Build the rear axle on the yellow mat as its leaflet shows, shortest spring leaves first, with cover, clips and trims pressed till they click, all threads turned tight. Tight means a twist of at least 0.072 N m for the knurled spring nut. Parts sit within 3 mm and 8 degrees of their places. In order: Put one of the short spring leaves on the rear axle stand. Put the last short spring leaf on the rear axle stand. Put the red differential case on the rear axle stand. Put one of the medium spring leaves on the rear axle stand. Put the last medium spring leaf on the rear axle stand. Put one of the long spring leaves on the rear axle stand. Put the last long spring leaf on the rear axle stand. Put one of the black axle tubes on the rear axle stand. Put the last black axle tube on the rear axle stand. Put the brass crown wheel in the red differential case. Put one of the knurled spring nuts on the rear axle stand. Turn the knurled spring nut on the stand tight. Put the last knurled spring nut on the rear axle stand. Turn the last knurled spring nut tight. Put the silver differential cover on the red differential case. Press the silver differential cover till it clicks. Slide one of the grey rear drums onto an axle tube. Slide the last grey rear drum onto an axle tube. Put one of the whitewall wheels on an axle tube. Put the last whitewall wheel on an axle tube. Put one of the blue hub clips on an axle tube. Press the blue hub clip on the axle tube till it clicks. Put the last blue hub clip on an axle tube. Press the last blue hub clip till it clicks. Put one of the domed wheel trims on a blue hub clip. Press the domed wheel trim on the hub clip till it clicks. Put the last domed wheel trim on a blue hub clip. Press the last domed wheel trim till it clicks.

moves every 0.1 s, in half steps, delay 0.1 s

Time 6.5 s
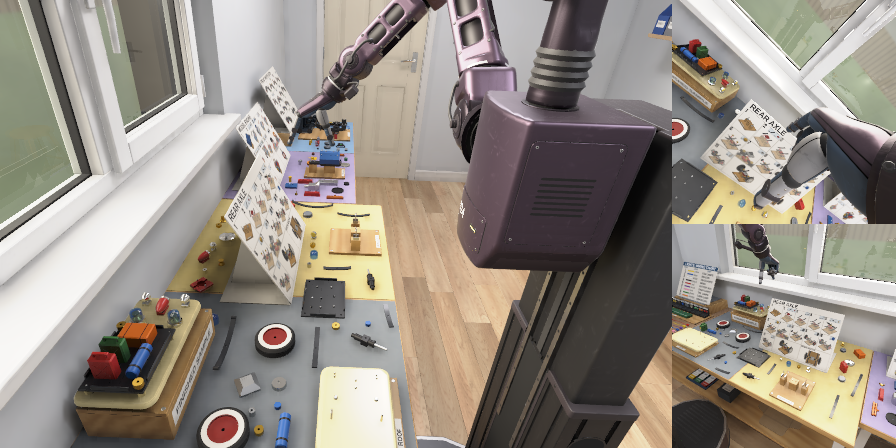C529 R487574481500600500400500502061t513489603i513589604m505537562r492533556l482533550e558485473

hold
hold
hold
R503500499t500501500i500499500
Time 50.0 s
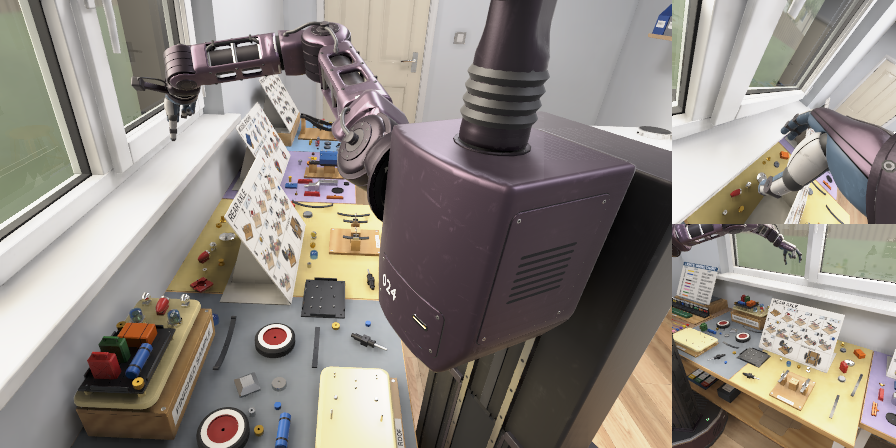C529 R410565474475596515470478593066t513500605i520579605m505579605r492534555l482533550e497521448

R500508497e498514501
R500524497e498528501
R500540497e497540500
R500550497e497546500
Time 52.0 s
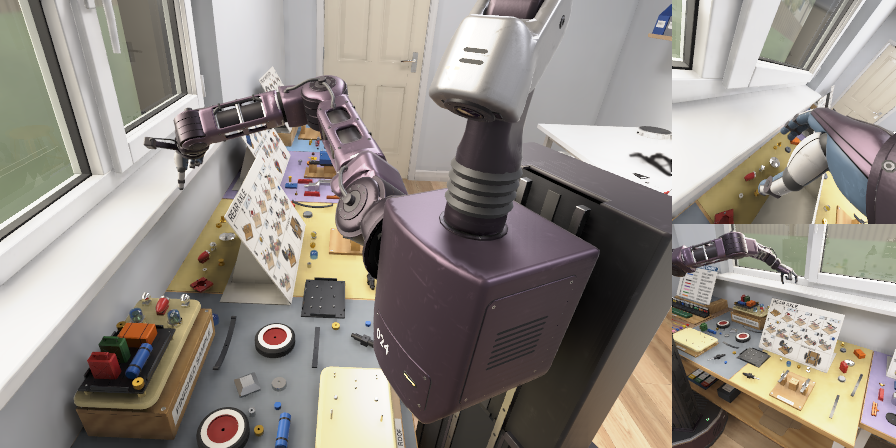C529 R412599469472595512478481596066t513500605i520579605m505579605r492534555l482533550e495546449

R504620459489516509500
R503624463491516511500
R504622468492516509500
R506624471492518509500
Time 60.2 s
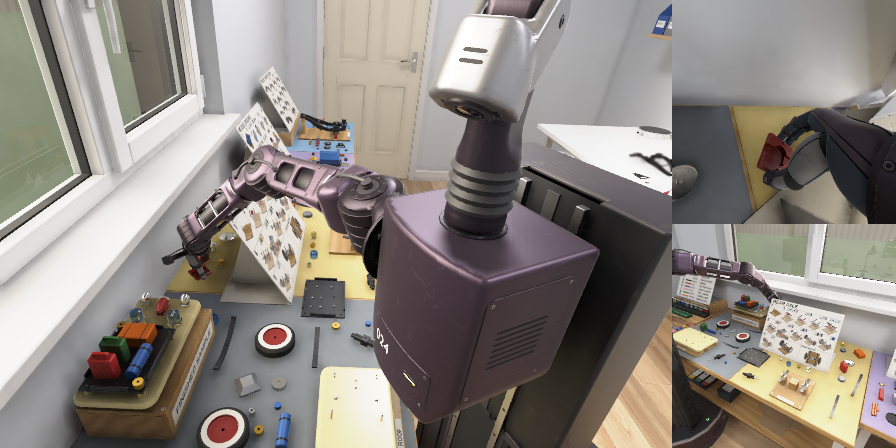C529 R411663471513599509444500583042t513510605i520564605m505566606r491536547l482535542e470576438

Rt501518497
R502494496
R503478482500492500500
R503458463500484500500
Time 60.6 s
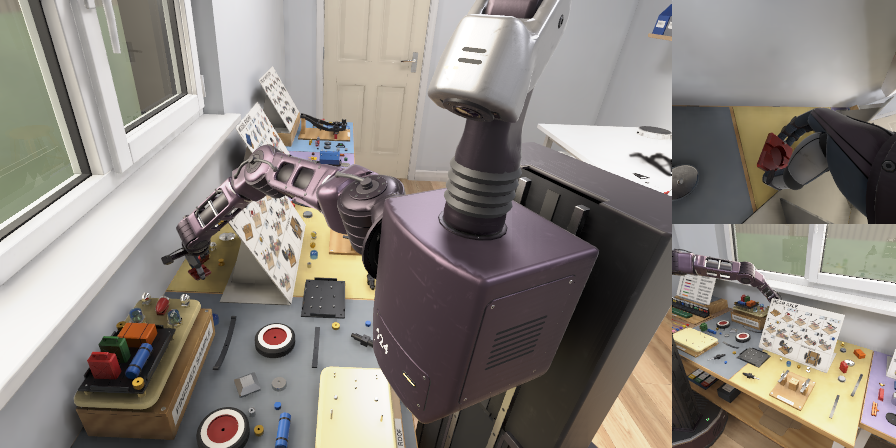C529 R411662470513599509442500582042t513510605i520564605m505566606r491536546l482535542e472574439

R505438442499472498500
R507424422497464500500
R509422407496456501500
R511426400497452500500
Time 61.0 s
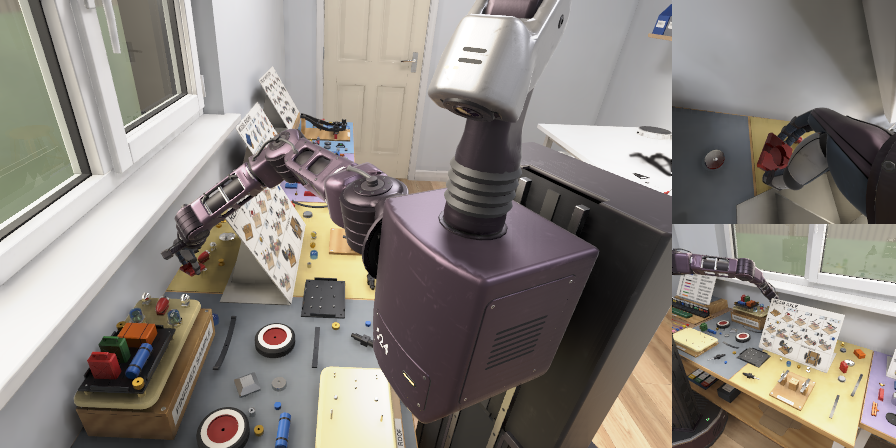C529 R412647455510599511424501565042t513510605i520564605m505566606r491536546l482535542e484568447

R513432393496450498500
R515440386496450498500
R518448384496450498500
R519454382496448498500
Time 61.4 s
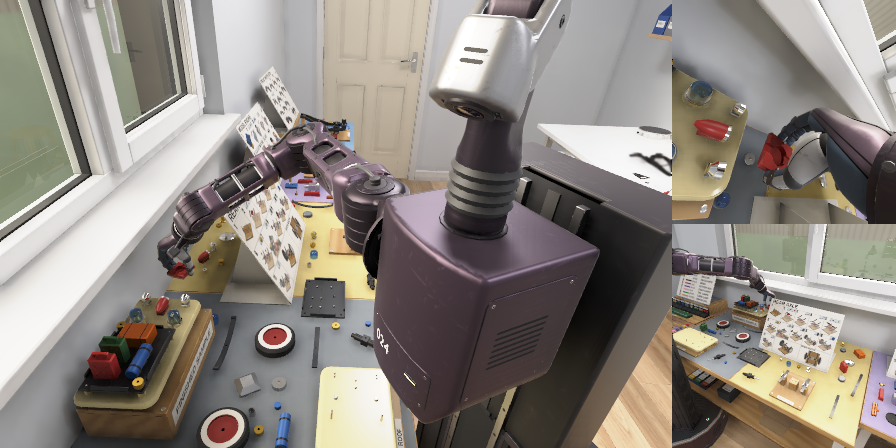C529 R415634432506599513406502533042t513510605i520564605m505566606r491536546l482535542e491566450

R521460378496448495500
R523466377496448495500
R523474374496446495500
R523480374496446495500
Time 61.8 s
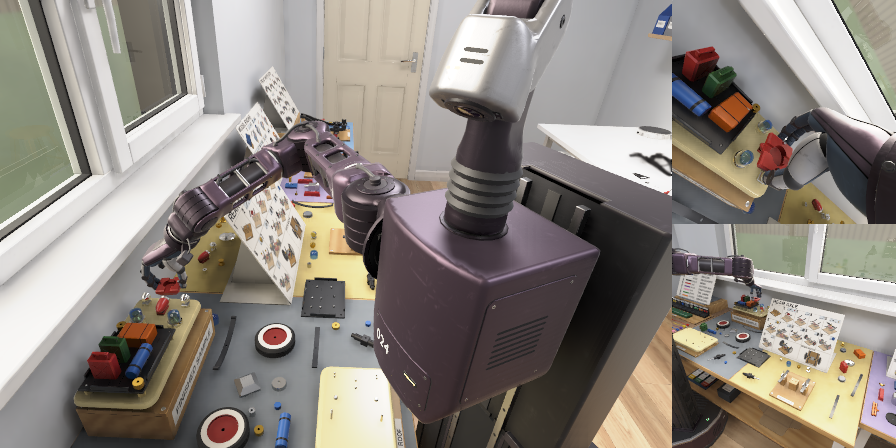C529 R419627407503599513400504496042t513510605i520564605m505566606r491536546l482535542e488566449

R524488373495446494500
R524494375495448494500
R524504381493450492500
R520508392493454492500t500519497i499492499m500489497
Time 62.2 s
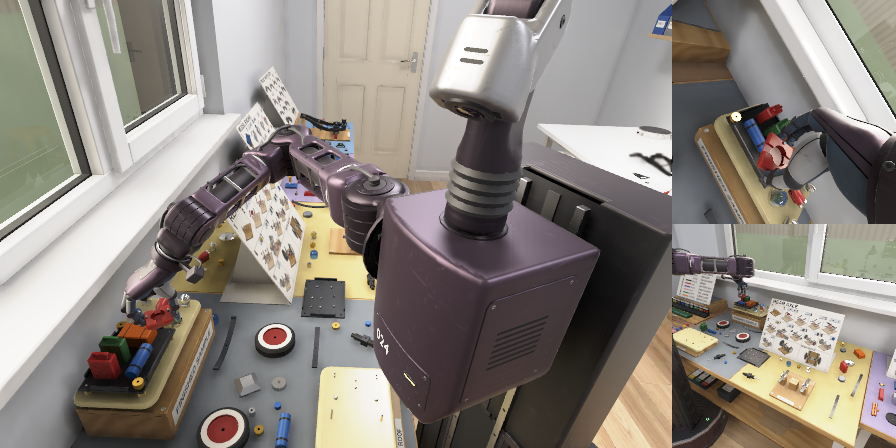C529 R424625381503599511409507458042t513510605i520564605m505566606r491536546l482535542e478567444

R516510417493464492500
R511510443495476494500
R508506469497488497500
hold
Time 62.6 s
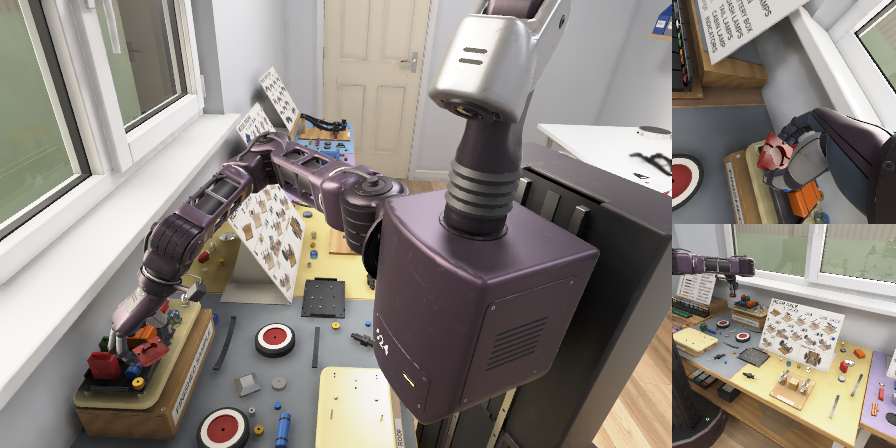C529 R426627368505600509419509441042t513510605i520564605m505566606r491536546l482535542e470569439

Rt499518497m500490497
hold
hold
B496497498
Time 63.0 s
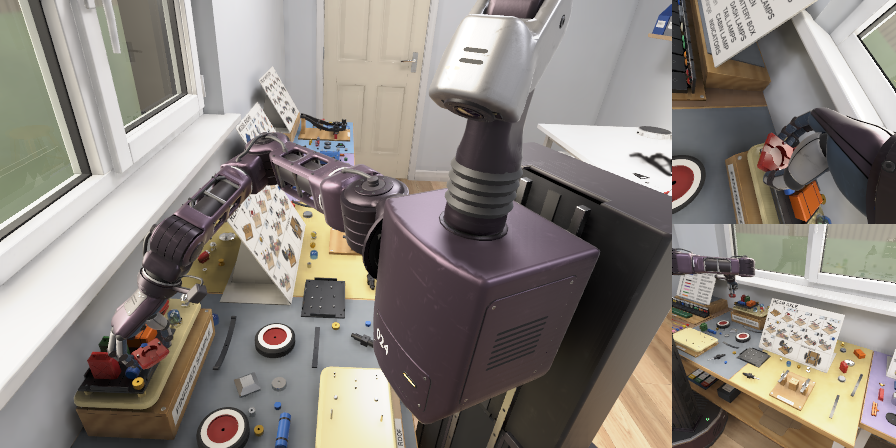C529 R426627368505600508419509441042t512510605i520564605m505566605r491536546l482535542e470569439

B490493494
Rt501519497m500489498 B483488489
B477483485
B470478481
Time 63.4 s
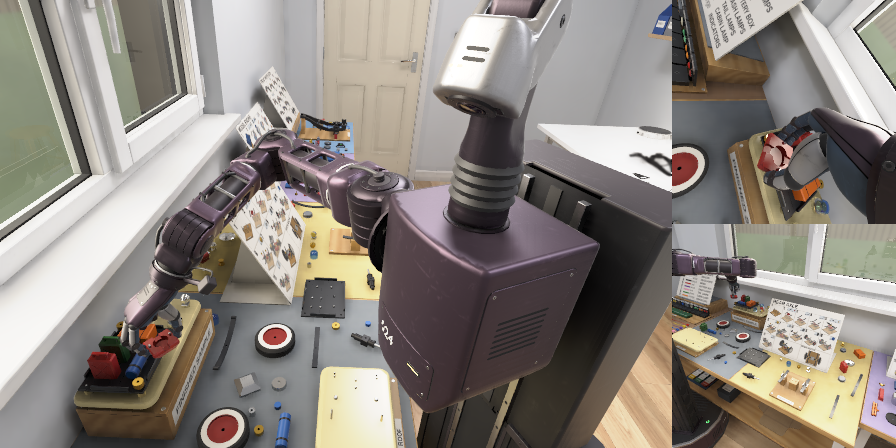C529 R431627379505600508418509444042t512511605i520564605m505566606r491536546l482535542e478569448

B464473477
Rt501517497 B458470474
B454467471
Rt501516498i499493499m500490498 B450465469
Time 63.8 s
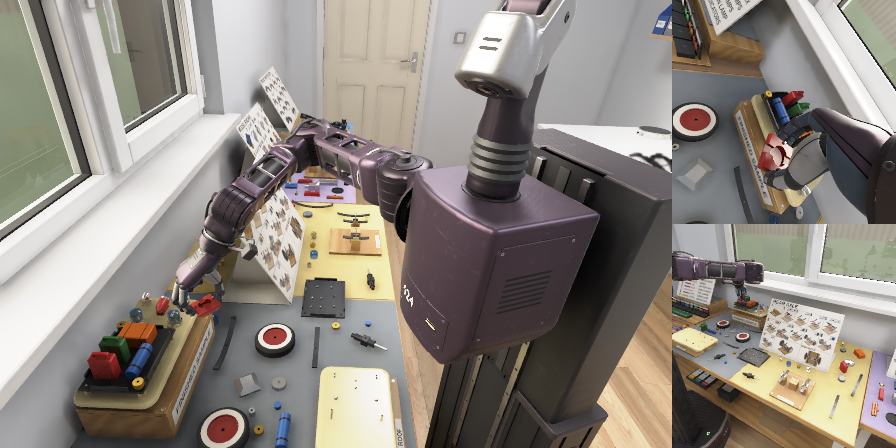C529 R445627406506600508414509450042t512510604i520564605m505566606r491536546l482535542e497569472

B446462466
B444461465
Rt501517498 B443461465
B443460464
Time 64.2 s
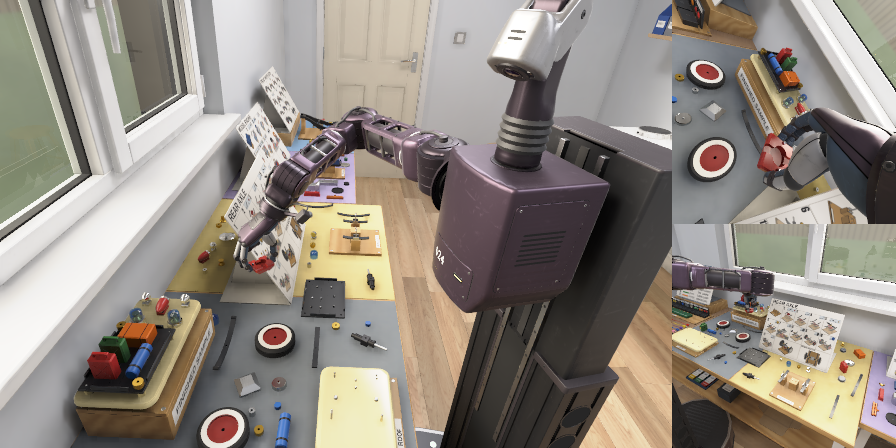C529 R468627442507600507409509460042t512510605i520564605m506566606r491536546l482535542e526569501

B443460464
B445461465
B446462466
B450465469
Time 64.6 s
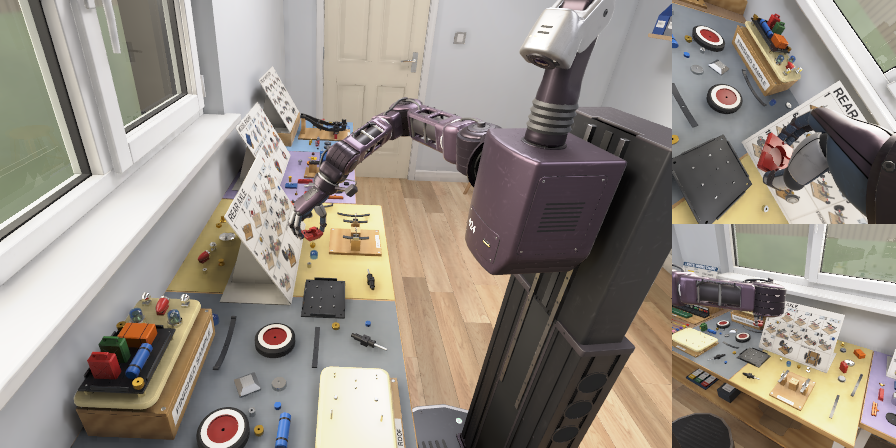C529 R494627475507600506405509470042t512510605i520564605m506566606r491536546l482535542e558569528

B453467471
B457470473
B463473477
B470477481
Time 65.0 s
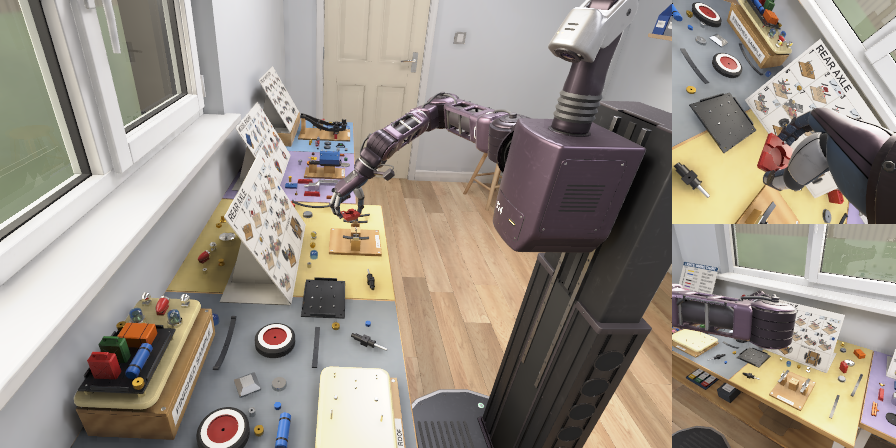C529 R517627498508600506403509477042t512510605i520564605m506566606r491536546l482535542e585569546

R495500496 B476482484
B482488489
B489492493
hold
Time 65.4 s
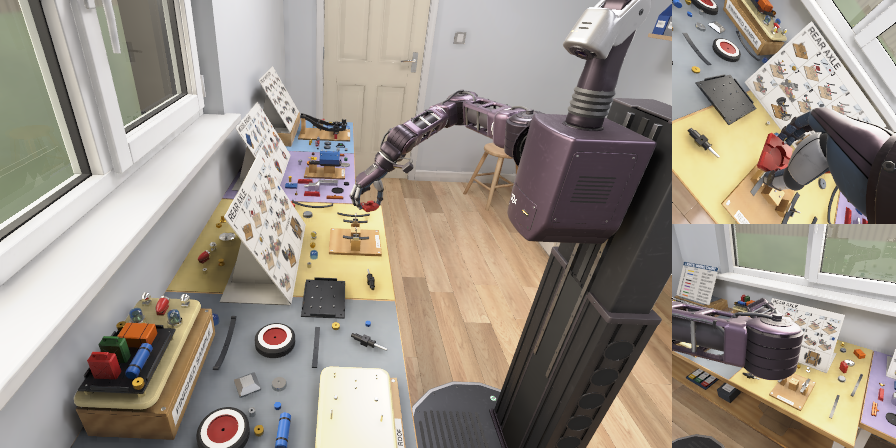C529 R528627508508600505402509481042t512510605i520564605m506566606r491536546l482535542e597569553

hold
hold
hold
hold
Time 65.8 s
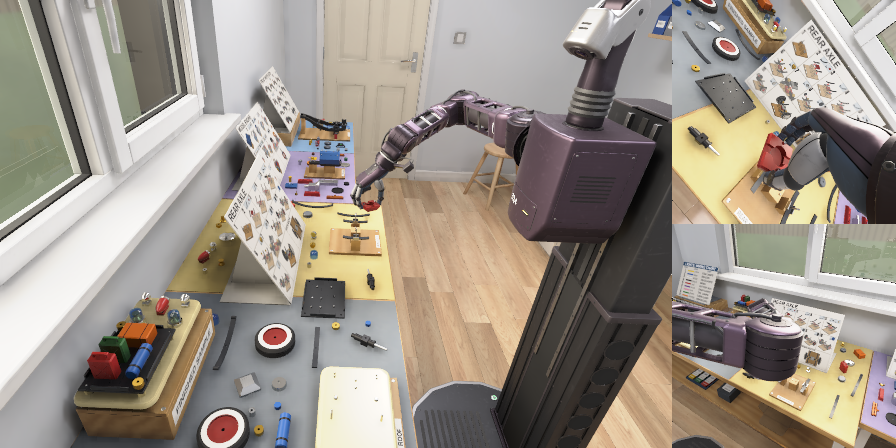C529 R527627508508600506402509481042t512510605i520564605m506566606r491536546l482535542e597569554

Rt502516498i500494499m499491498
hold
hold
R495520515503508503500t501517498i500493499
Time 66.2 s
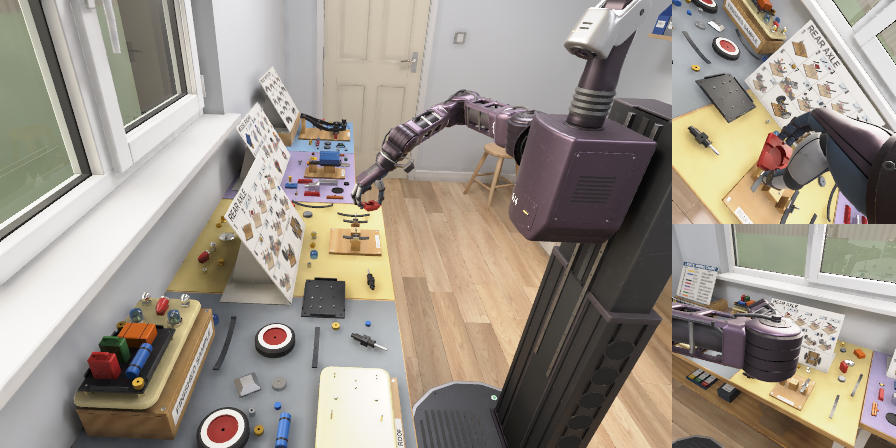C529 R527627508508600506402509481042t514510605i520564605m505566606r491536546l482535542e597569554

R493544536506518505500
R487568560508524508500
R482582575509528510500
R481586581509532510500
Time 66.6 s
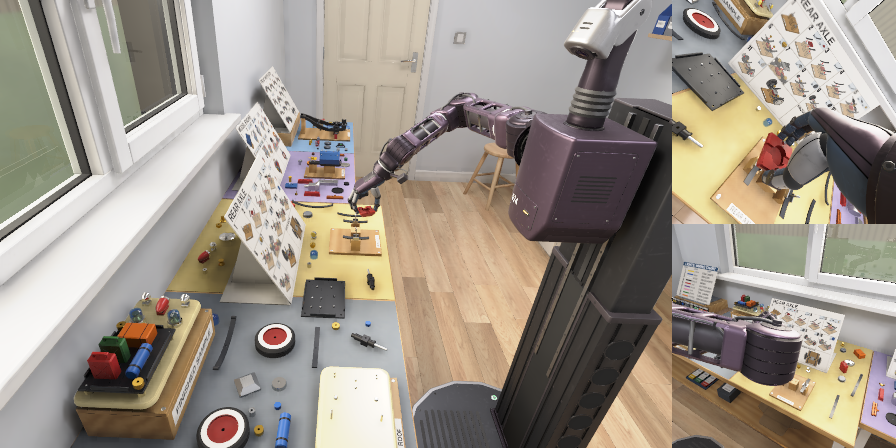C529 R524640520504599509400504497042t514510605i521564605m505566606r491536546l482535542e597572553

R483582578507534510500t499516498
R486564562505526509500
R492544542501516507500
R497522523500508504500
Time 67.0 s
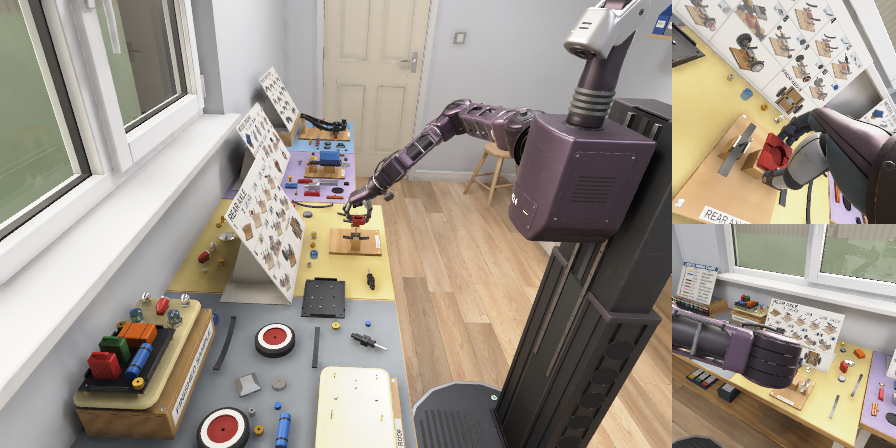C529 R521655534501599511401499516042t513510605i521564605m505566606r491536546l482535542e595576553

hold
hold
hold
R498500499
R495502502
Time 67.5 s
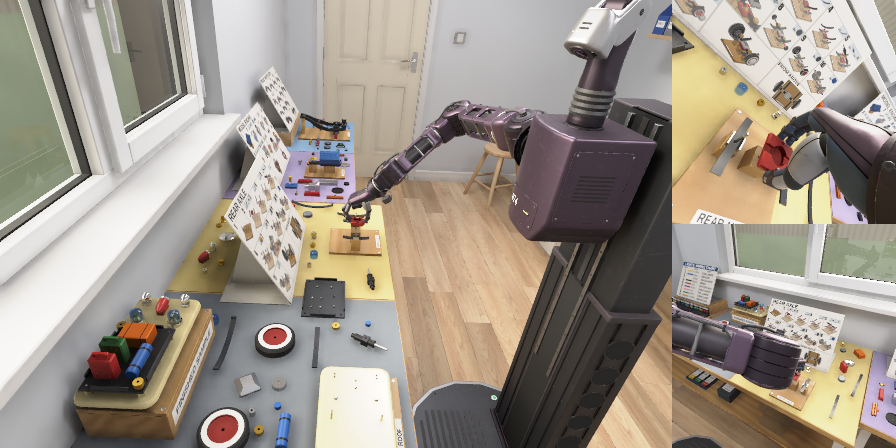C529 R521656535500599512402498518042t513510605i521564605m505566606r491536546l482535542e595577552

R495504502
R497508501501500503500
R501510498
R501510498500500500500
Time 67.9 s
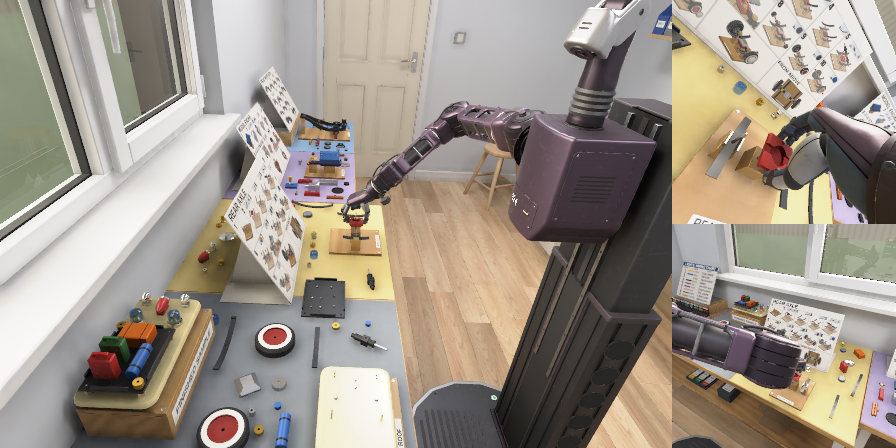C529 R520658536499599512402497518042t513510605i521564605m505566606r491536546l482535542e594577552

R499510497
R499510497
R501510498
R503510499
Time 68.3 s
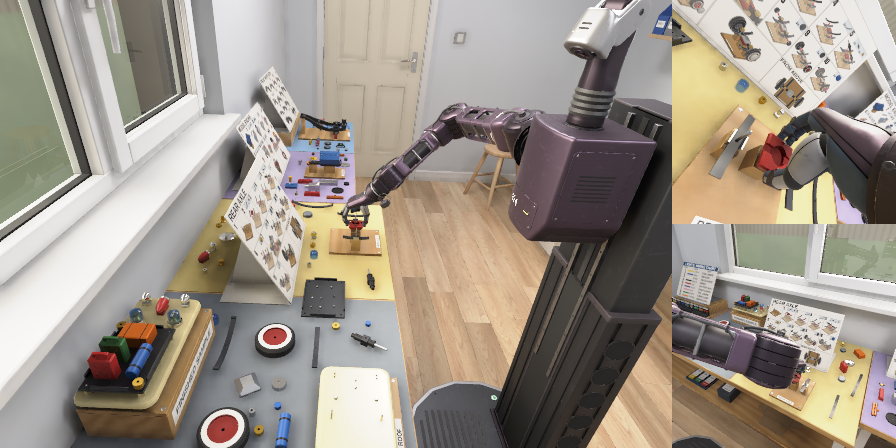C529 R520660536499599512402497518042t513510605i521564605m505566606r491536546l482535542e593579552

R501508498
R501498498
hold
hold
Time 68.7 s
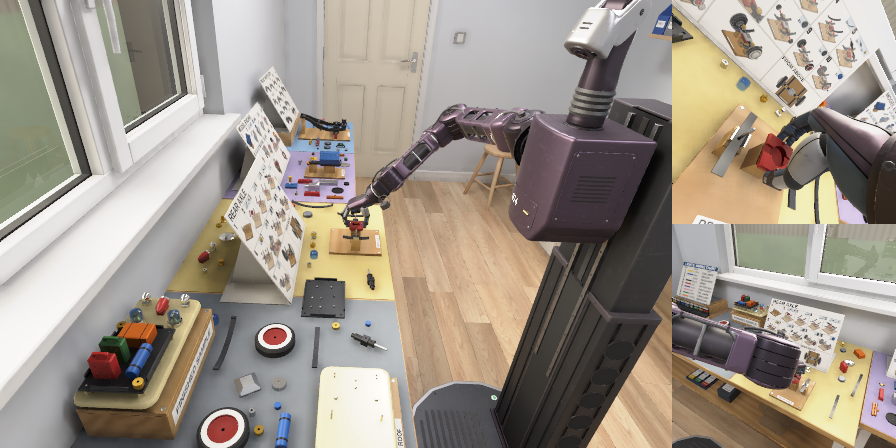C529 R520660536499599512402497518042t513510605i521563605m505566606r491536546l482535542e593579552

hold
hold
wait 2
R501496498
R501494498
